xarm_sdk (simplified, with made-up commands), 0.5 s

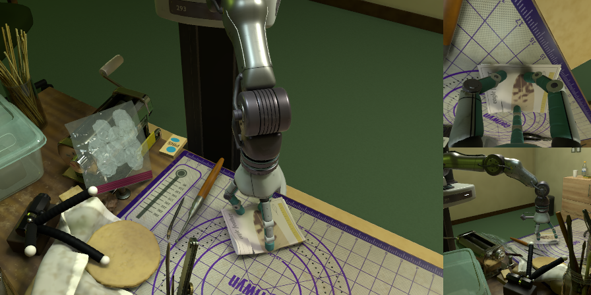R 512 206 13, 0 0 -100, 1 100 0, 63, tips 0 -25 123, 16 9 122, -61 35 123. Camera 988 254 618, -71 -16 -68, -22 98 0
arm.set_servo_cartesian([511.6, 206.1, 12.9, -179.8, -0.2, 179.4])
arm.set_gripper_position(447)
arm.move_thumb(0.0, -24.8, 122.6)
arm.move_index(16.1, 9.3, 122.3)
arm.move_middle(-61.3, 35.4, 122.7)

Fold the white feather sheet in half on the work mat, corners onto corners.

arm.set_servo_cartesian([510.3, 205.2, 11.2, -178.6, -2.6, 179.5])
arm.set_gripper_position(445)
arm.move_thumb(0.0, -25.5, 123.8)
arm.move_index(17.7, 10.1, 123.4)
arm.move_middle(-60.7, 34.5, 123.1)
